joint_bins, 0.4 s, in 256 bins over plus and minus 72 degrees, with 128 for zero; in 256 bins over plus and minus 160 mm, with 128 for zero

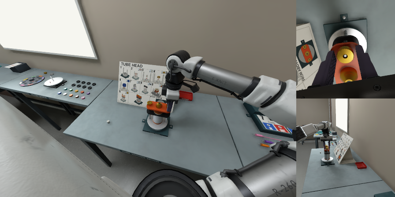R joints 51 112 -71 123 -62 93 147, 591 107 181, 0 0 -100, -94 -33 0, 35. Torso joints 595. Base. Camera 243 39 542, 65 35 -68, 47 -88 0

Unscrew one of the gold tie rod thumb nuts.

125 120 131 128 124 136 87 0 128 128 128 128
